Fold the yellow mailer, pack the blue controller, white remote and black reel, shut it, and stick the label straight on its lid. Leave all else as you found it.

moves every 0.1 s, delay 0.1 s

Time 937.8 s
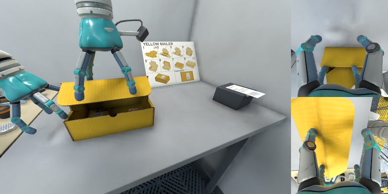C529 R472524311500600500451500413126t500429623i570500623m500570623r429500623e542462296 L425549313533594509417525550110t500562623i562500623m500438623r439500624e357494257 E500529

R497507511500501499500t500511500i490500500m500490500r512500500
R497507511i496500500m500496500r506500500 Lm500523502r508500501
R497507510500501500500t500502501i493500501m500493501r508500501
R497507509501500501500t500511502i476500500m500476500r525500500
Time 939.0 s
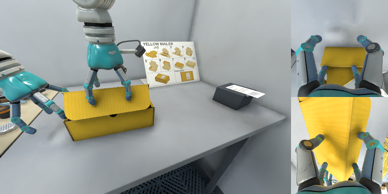C529 R470533321496599515450511414111t500444623i566500621m500568621r441500623e540465295 L425549313533594509417525550110t500562623i562500623m500439623r440500623e357494257 E500529

Ri498500501m500490502
Ri495500501m500487503 L500501501m500514500r501500500
Ri493500502m500488502 Lm500489499r496500499
Ri492500502m500490502 Lm500481498r496500499
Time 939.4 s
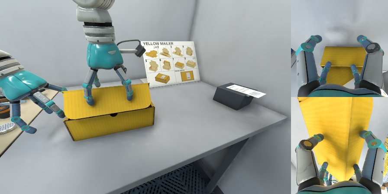C529 R470532321496599515450511414107t500443623i565500621m500564622r443500623e541465295 L425549313534594509417526550089t500562623i562500623m500459625r442500624e357494256 E500529

Ri494500501m500491502 Lm500482498r496500499
Rm500492502
Ri497500500m500493501 L499502499500500502500m500495499
Rm500494501 L498506498500500504500
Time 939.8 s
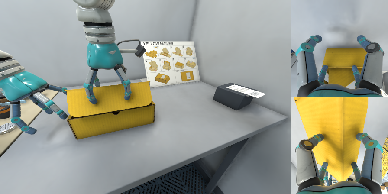C529 R470532321496599515450511414101t500443623i558500623m500558623r443500623e541465295 L425549313534594509417525550108t500562623i562500623m500441624r439500623e358494256 E500529

R500503502501500500500 L499506499499500504500
R499507505502501500500 L499506499r502500501
R499510505504501501500 Lr504500502
R499509501506500502500 L500500500r502500501
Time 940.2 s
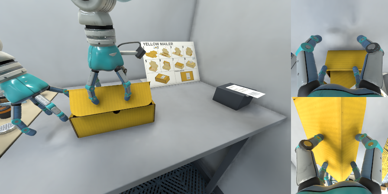C529 R470534322496599516450512414098t500443623i557500623m500555624r443500623e540466295 L425552313530595509416522550110t500562623i562500623m500439623r436500622e358495257 E500529

R501511495509500502500m500498500
R502513492512500503500m500499500
R501510493509500503500
Rm500501500
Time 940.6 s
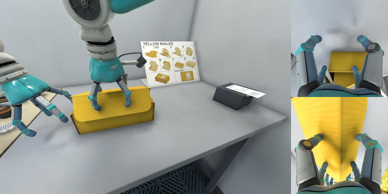C529 R470539321492595529449521417098t500442623i557500623m500554624r443500623e542466296 L425552313529595508416522550110t500562623i562500623m500439623r438500623e358495257 E500529

Rt500502501
R500499499
Rt500502500m500502499
Rm500502500
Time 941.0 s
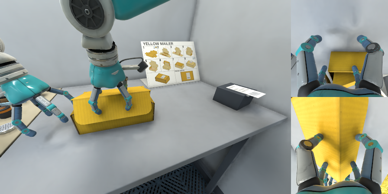C529 R470540321491594532449523417099t500442624i557500623m500555624r443500623e542466296 L425552313529595508416522550110t500562623i562500623m500439623r438500623e358495257 E500529

Rt500502500
Rt500502500m500501500
hold
R503497500499500499500 L499496500
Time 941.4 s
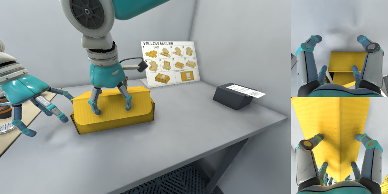C529 R470540321491594532449523417101t500443623i557500623m500557623r443500623e542466296 L425552313529595508416522550110t500562623i562500623m500439623r438500623e358495257 E500529

R507493500497500499500t500502500 L498491501
R507491501496500499500t500502500 L498487502
R504491502496500499500 L499486502
R501488502494500498500 L498489502500501500500
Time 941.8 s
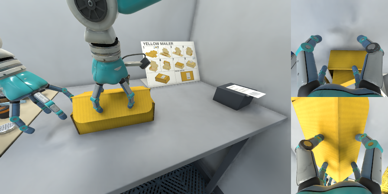C529 R472538321492596528450521416099t500444623i557500623m500557623r443500623e544465296 L424549314529595508416522550110t500562623i562500623m500439623r438500623e358493258 E500529

R499483503490500497500 L498493502
R499481504488500497500i500500501 L499495502
R498481505488500497500t500500501 L500496502
R498482506489500497500 L502497505
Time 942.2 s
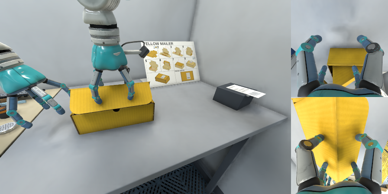C529 R472532322496599515450511414099t500445623i557500623m500557623r443500623e543464296 L424546315529595508416522550110t500562623i562500623m500439623r438500623e358492258 E500529

R498483506489500497500t500499500 L503498510
R499487504491500498500 L505501510
R499493501 L507505505
L506507501
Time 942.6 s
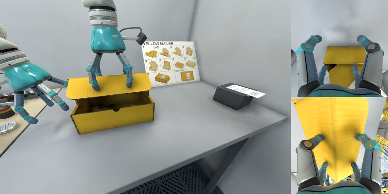C529 R471526324500600499450499413100t500443623i557500624m500557623r443500623e537464294 L425546318530595508416522550110t500562623i562500623m500439623r438500623e360493261 E500529

R500499499 L503507499
L499508499
L498510499
L498511498
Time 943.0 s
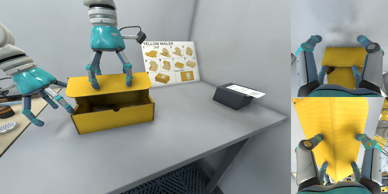C529 R471525324500600499450499413101t500443623i557500624m500557623r443500623e536465294 L426549319530595508417522551112t500562623i562500623m500437623r438500623e361495262 E500529

hold
Lm500503501
Lm500504502r502500501
Ri500500499 Lm500505502
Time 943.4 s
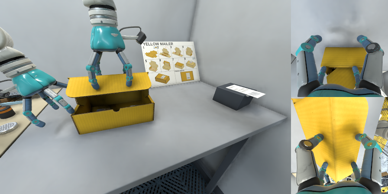C529 R471525324500600499450499413101t500443623i557500624m500557623r443500623e536465294 L426550319532594509417523551113t500562623i562500623m500436622r437500623e361496261 E500529

hold
Lm500506502r503500501
R500499501
Lm500507502r504500501
hold
Ri500500501 Lm500508502
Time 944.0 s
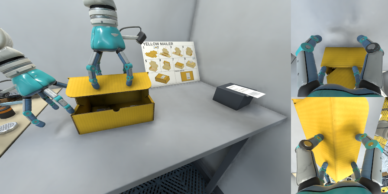C529 R471525324500600499450499413100t500443623i557500623m500557623r443500623e536465294 L426549319532594509417524551113t500562623i562500623m500436623r437500623e361496261 E500529

Lm500508503r505500502
Lm500509503
Ri499500500 L499510498
Lm500510502
L499511497r506500501
Lm500511502
Lm500512503
Lr506500502
Lm500513503r507500502
hold
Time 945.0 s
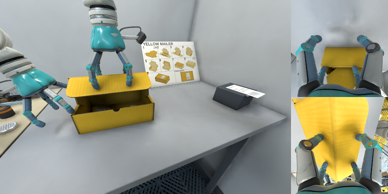C529 R471525324500600499450499413100t500443623i557500623m500557623r443500623e536465294 L426550319533594509417524551113t500562623i562500623m500436623r437500623e360496261 E500529

R500500500502500500500 Lm500514503
R501503496507500501500
R502506491512499503500 Lm500515503r508500502
R502509490514499504500
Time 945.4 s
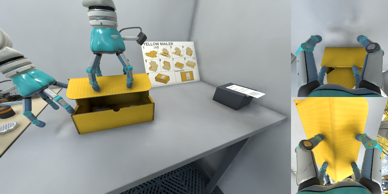C529 R472526323499600506450505413100t500443623i557500623m500557623r443500623e538464294 L426550319533594509417524551113t500562623i562500623m500436623r437500623e360496261 E500529

R502511493513500504500 L499511498m500516503
R501514494513500504500 Lr509500502
R501515495514500504500
R501515497514500504500 Lm500517502
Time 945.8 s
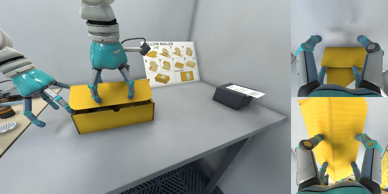C529 R472533320492595529450522416100t500443623i557500623m500557623r443500623e545461296 L426550320533594509417524551113t500562623i562500623m500436623r437500623e360496261 E500529

R501513499513500504500
R500508500508500503500 Lm500518502r510500502
R499503501504500501500
R499501504503500501500 Lm500519503
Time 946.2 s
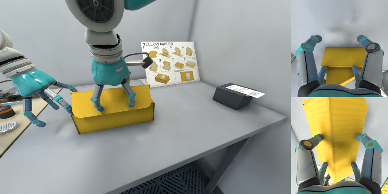C529 R472536320489590542449531420100t500443623i557500623m500557623r443500623e545461296 L426550320533594509417524551113t500562623i562500623m500436622r437500623e360496261 E500529

R498500506
R498497509498500499500 Lm500520503r511500502
R497494512495500498500i498500500
R496493514493500498500 Lm500521503
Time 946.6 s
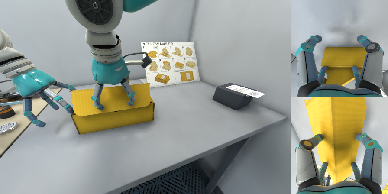C529 R472536323489591541449530420101t500443623i558500623m500557623r443500623e545461296 L426550320533594509417524551113t500562623i562500623m500436622r437500623e360496261 E500529

R496495514493500498500
R496499514493500498500 Lm500522503r512500502
R496503512494500499500i498500501
R497503508i497500501m500499500 Lm500523503
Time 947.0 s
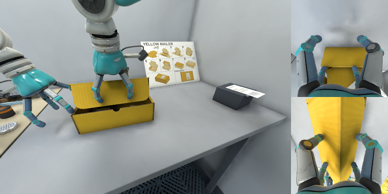C529 R470535328492595530450522416101t500443623i558500623m500558623r443500623e542464296 L426550320533594509417524551112t500562623i562500623m500436623r437500623e360496261 E500529

R499501503499500500500
Rm500498501 Lm500524503r513500502
hold
R499501502 Lm500525503
